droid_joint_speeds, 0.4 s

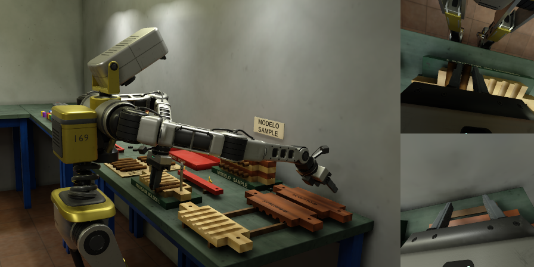R joints 78 34 -88 38 -99 30 8, 744 -369 938, 76 0 -65, 0 -100 0, 70. L joints 92 6 -104 120 -85 73 -68, 210 -29 918, -19 0 -98, 0 100 0, 24. Torso joints 431. Base. Camera -403 -1316 1400, 52 83 -19, 85 -53 3

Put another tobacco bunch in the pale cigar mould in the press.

[0.00, 0.00, 0.00, 0.00, 0.00, 0.00, 0.00, 0.37, 0.14, 0.15, 0.19, 0.09, 0.20, 0.10, 0.10, 0.78, 0.000, 0.000, 0.000, 0.000]
